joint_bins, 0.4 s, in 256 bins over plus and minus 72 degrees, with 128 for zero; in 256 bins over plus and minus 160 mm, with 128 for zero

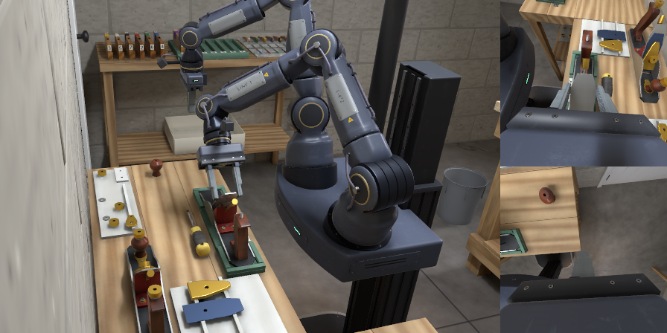R joints 14 5 -12 104 -19 64 -19, 354 -416 1031, 0 0 -100, 0 -100 0, 0. L joints -80 69 -47 89 -3 82 130, 352 4 972, -1 72 -70, 100 1 0, 49. Torso joints 527. Base. Camera 651 1018 1612, -29 -83 -47, -95 30 6

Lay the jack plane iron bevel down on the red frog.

128 128 128 128 128 128 128 1 129 129 128 132 128 123 128 91 128 128 128 128
